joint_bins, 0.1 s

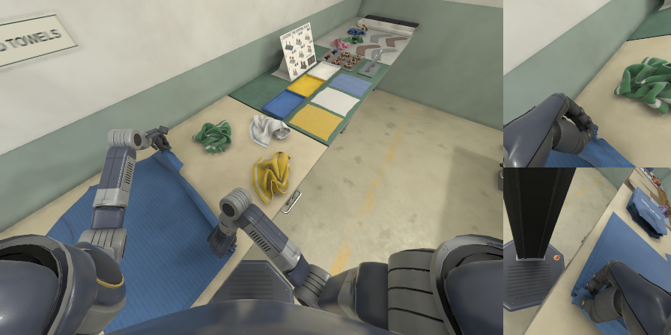R joints -65 13 17 95 23 -106 -85, 224 77 835, 15 -13 -98, -75 63 -20, 0, tips 16 42 122, 17 57 125, 4 55 124, -12 52 122, -28 54 109. L joints 53 43 -49 76 29 -61 18, 614 380 924, 15 -14 -98, -94 -33 -10, 0, tips 12 -43 122, 21 -52 125, 4 -55 126, -13 -47 122, -27 -49 109. Torso joints 630. Base. Head 0 54. Camera 106 2 1481, 58 0 -81, 0 -100 0

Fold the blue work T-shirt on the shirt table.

126 129 125 128 125 129 132 0 128 128 128 128 128 128 128 128 128 128 128 128 128 128 128 136 125 130 134 134 124 122 0 128 128 128 128 128 128 128 128 128 128 128 128 128 128 128 128 128 128 128 128 128
